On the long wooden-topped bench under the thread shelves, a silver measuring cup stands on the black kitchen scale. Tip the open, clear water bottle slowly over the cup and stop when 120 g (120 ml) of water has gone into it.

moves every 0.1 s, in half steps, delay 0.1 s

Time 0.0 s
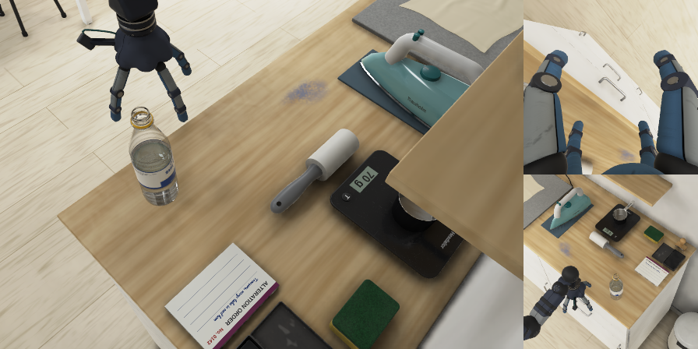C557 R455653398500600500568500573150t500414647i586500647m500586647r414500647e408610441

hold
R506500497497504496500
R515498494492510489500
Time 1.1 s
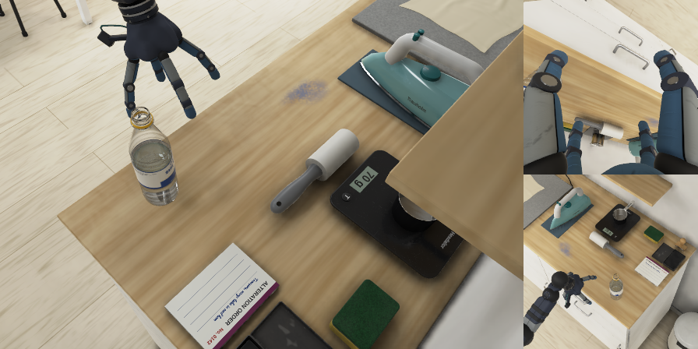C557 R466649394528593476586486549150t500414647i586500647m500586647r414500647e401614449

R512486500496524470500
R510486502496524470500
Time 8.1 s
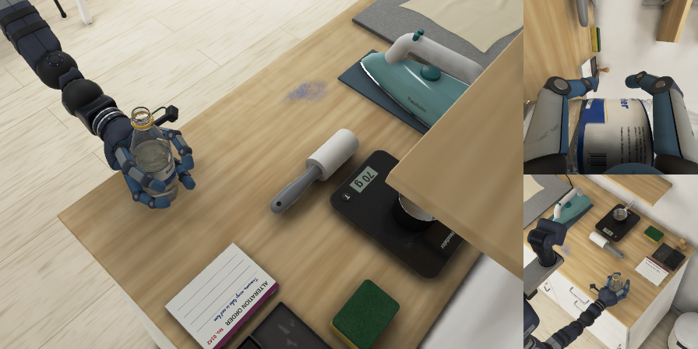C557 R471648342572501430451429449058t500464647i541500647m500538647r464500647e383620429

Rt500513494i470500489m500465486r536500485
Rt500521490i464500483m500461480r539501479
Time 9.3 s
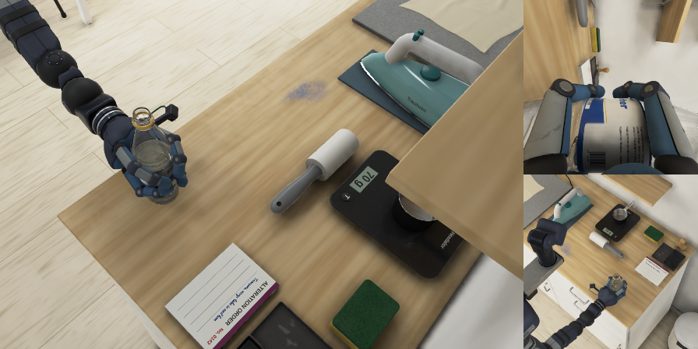C557 R471646343572501430451429449020t500477641i517498639m498513638r488501638e382620430

R509416507500496498500t500512494m504492497r509495496
R518426513500488500500
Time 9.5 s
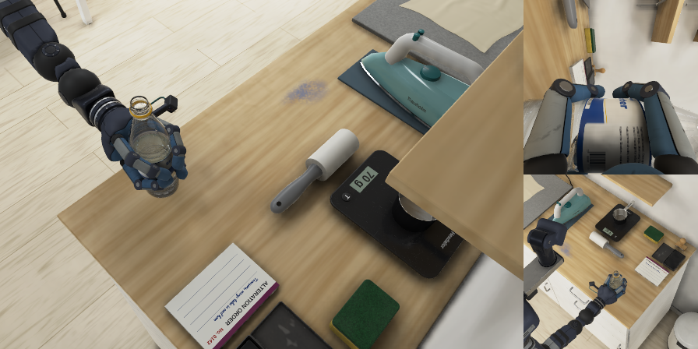C557 R472639343572500431451429449019t500477641i517498639m497513638r489501638e381621431

R529446520500478500500
R529468520500476500500
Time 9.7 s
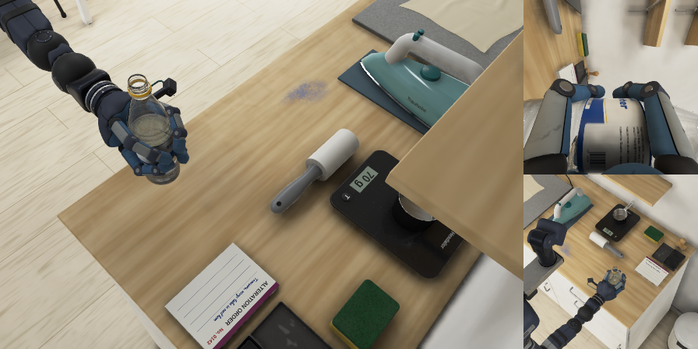C557 R474631344575500434453429447019t500477641i517498639m497513638r489501638e380621432

R525486519500478500500
R520494515500484500500i491503497m505492497r509494497
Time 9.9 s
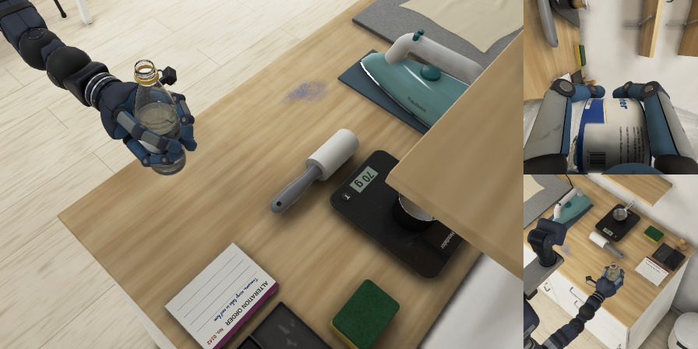C557 R476628346579500439457429444019t500478641i516499638m497513638r489500638e380621431

R516496510500488500500
hold
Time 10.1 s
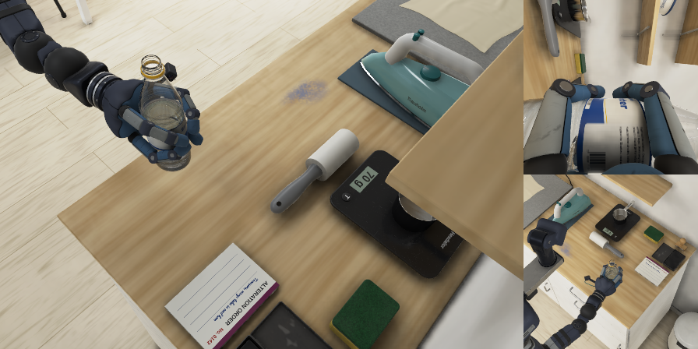C557 R479627349584499446461429441019t500478641i516499638m497513638r488500638e381621430

R502498500500498502500
Rt499511494m506492497r511494495
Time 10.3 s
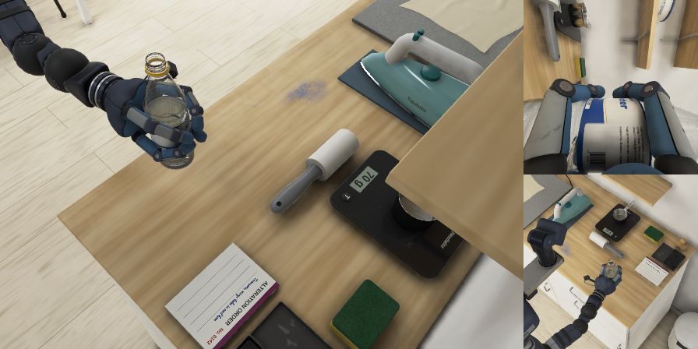C557 R480627349585499448463429440019t500477641i517498639m497513638r488500639e381620430

hold
hold
